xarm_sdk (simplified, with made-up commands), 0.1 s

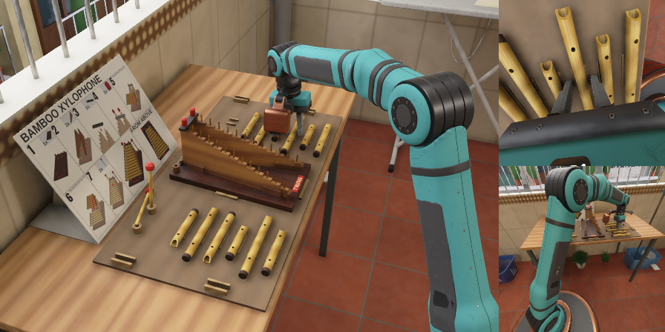R 471 -684 807, -13 3 -99, -97 20 14, 32. Camera 432 609 1646, 10 -79 -60, -99 -13 0
arm.set_servo_cartesian([471.4, -683.7, 806.7, 172.1, -0.1, -101.9])
arm.set_gripper_position(248)

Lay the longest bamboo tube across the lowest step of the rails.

arm.set_servo_cartesian([471.0, -683.7, 806.0, 172.1, 0.0, -101.9])
arm.set_gripper_position(1)
